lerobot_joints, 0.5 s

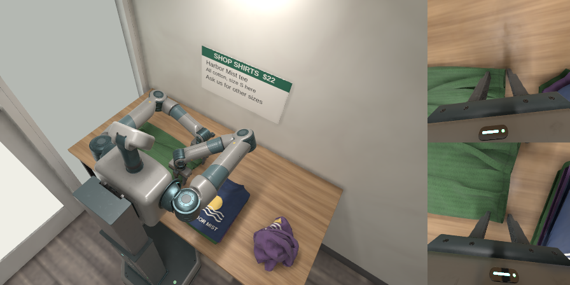R joints 91 7 -114 140 -112 70 -43, 298 5 15, 0 8 -100, -2 -100 -8, 49. L joints 86 13 -102 109 -98 85 -83, 484 -2 16, 0 11 -99, -2 -99 -11, 48. Torso joints 717. Base. Camera -244 -538 1319, 54 32 -78, 56 -83 4
{"right_j1.pos": 91.3, "right_j2.pos": 7.3, "right_j3.pos": -114.5, "right_j4.pos": 139.9, "right_j5.pos": -111.9, "right_j6.pos": 70.5, "right_j7.pos": -42.9, "right_grip.pos": 38, "left_j1.pos": 85.7, "left_j2.pos": 12.5, "left_j3.pos": -102.2, "left_j4.pos": 109.3, "left_j5.pos": -98.0, "left_j6.pos": 85.1, "left_j7.pos": -83.2, "left_grip.pos": 38, "t1.pos": 716.9, "forward.pos": 0.0, "left.pos": 0.0, "turn_left.pos": 0.0}

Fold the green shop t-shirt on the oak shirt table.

{"right_j1.pos": 91.1, "right_j2.pos": 7.0, "right_j3.pos": -114.4, "right_j4.pos": 139.2, "right_j5.pos": -111.8, "right_j6.pos": 70.1, "right_j7.pos": -43.3, "right_grip.pos": 32, "left_j1.pos": 85.5, "left_j2.pos": 13.1, "left_j3.pos": -102.5, "left_j4.pos": 109.5, "left_j5.pos": -98.2, "left_j6.pos": 84.8, "left_j7.pos": -83.5, "left_grip.pos": 32, "t1.pos": 715.7, "forward.pos": 0.0, "left.pos": 0.0, "turn_left.pos": 0.0}
